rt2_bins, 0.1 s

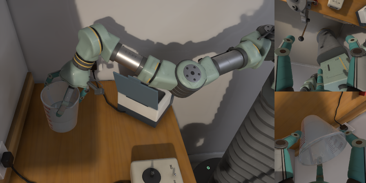R 605 -655 225, 40 -29 -87, 85 -26 47, 108, tips 0 -63 147, 55 29 146, -54 29 146. L 384 -25 503, 0 0 -100, 0 -100 0, 142, tips 0 82 147, 71 -41 147, -71 -41 147. Camera 909 -167 786, -61 -40 -69, -61 79 7

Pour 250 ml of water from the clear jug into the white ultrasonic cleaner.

0 119 125 140 122 128 132 88 128 128 128 128 128 128 128 128 128 128 128 128 128 128 128 0 128 128 128 128 128 128 128 128 128
